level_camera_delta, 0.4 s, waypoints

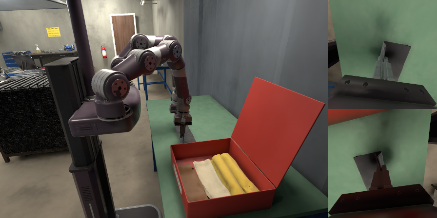R 79 567 922, -6 100 -1, -99 -6 -11, 3. L 60 567 1089, -6 100 -1, 99 6 12, 3. Base. Camera 631, -2 40 92, 100 4 0

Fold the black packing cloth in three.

R530508505499500512499 L529509505499500512497
